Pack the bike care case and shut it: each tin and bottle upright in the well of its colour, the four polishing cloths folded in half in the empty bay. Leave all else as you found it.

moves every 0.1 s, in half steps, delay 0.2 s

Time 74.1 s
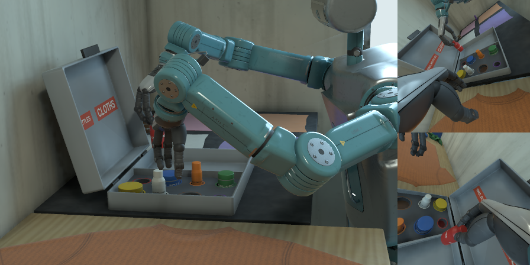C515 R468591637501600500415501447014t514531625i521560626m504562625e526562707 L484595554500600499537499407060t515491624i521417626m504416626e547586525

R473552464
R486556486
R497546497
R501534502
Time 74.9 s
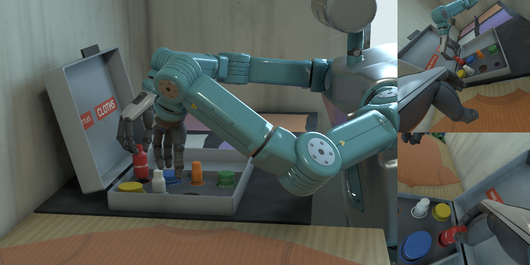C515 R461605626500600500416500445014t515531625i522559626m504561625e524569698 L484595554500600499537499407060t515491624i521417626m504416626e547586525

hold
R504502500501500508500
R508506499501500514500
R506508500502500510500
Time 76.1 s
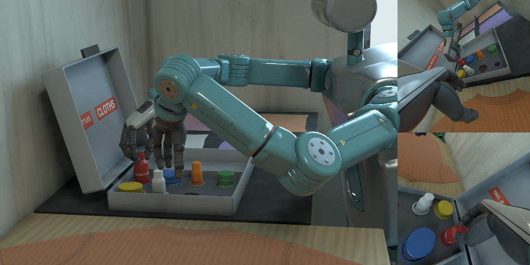C515 R462611626494600501416495445015t515531625i522559626m505562626e524572701 L484595554500600499537499407060t515491624i521417626m504416626e547586525

R500510500
R500506500
hold
R500504500
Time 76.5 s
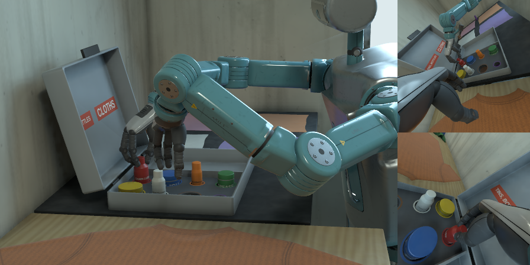C515 R462613626493600501416495445015t515531625i522559626m505562626e524573701 L484595554500600499537499407060t515491624i521417626m504416626e547586525

hold
Rt502511497i499490496m500499500
Rt501504499i500497499
Rt500499500i500501500m500501500
Rt500499500i500501500m500502500
Rt500498500i500502500m500503500
Rt500498500i500502500m500503500
Rt500495500i500507500m500505500
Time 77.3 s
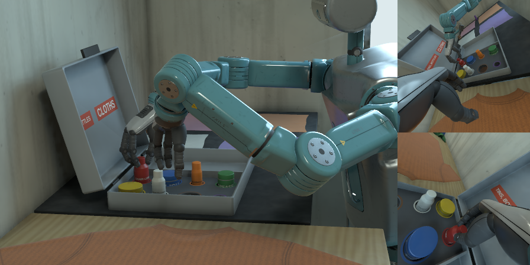C515 R462613626493600501416495445019t515529625i522561626m505564626e524573701 L484595554500600499537499407060t515491624i521417626m504416626e547586525

Rt500490500i499514499m500509500
Rt500491499i499512499m500507499
Rt500496500i499505500m500504500
Rt500501500
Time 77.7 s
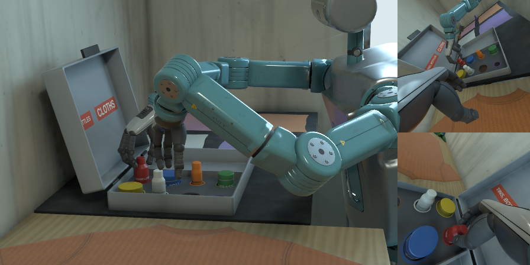C515 R462613626494600501416495445037t515521625i521573625m505572626e524573701 L484595554500600499537499407060t515491624i521417626m504416626e547586525

Ri500498500
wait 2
R500486500
R502470499
R505452502
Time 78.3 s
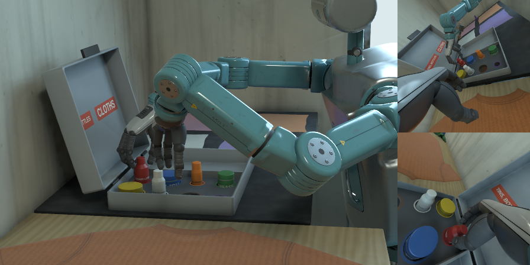C515 R462613626494600501416495445036t515521625i521572625m505573626e524572701 L484595554500600499537499407060t515491624i521417626m504416626e547586525

R508442510t500498500i500502500m500502500e506462509
R518446534500506500500t500492500i500508500m500508500e507466534
R529458562499514498500t500487500i500513500m500513500e512476562
R534476579499518498500t500488500i500511500e516486578
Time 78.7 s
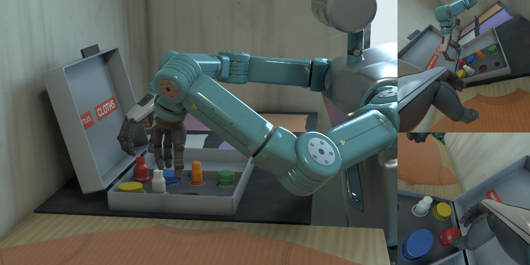C515 R463602628493600501416495446038t515521625i521573625m505574626e525566704 L484595554500600499537499407060t515491624i521417626m504416626e547586525

R538488584499518496500i500507500e519494581
R539498586499518496500e524498581
R537500587499520496500e529498579
R539500588501520497500e535496576
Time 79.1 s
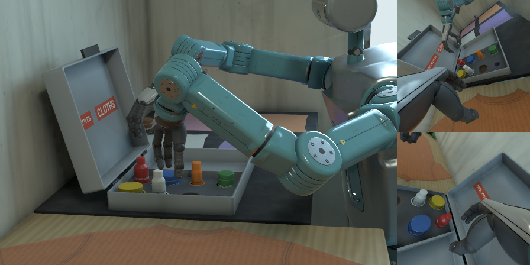C515 R471598644495600501410496457062t515508625i521586625m504586626e529564721 L484595554500600499537499407060t515491624i521417626m504416626e547586525

R539500586501518497500
R537500587500518496500
R537500587499518496500
R539498586499518496500
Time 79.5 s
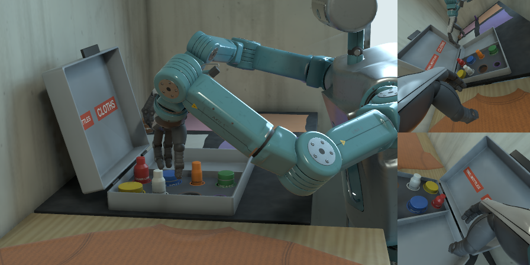C515 R479598663496600501405496470064t515507625i521586625m504586626e537564737 L484595554500600499537499407060t515491624i521417626m504416626e547586525

R537500587500518496500
R535500587500518496500e555502558
R529500588499520496500e558500554
R517502590499522498500
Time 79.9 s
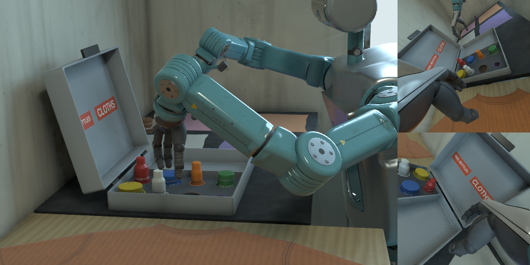C515 R487598682498600500401498484064t515507625i521586625m504586626e548566751 L484595554500600499537499407060t515491624i521417626m504416626e547586525

R500506592501524497500
R482508589501524497500
R468510586500526500500
R461512585500526500500
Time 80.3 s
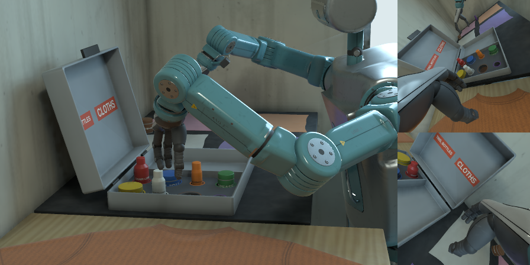C515 R489598702500600500400500500064t515507625i521586625m504586626e558568759 L484595554500600499537499407060t515491624i521417626m504416626e547586525

R458512584502524499500
R458512584502524499500
R458512584501526502500e503498501
R456512584501526502500
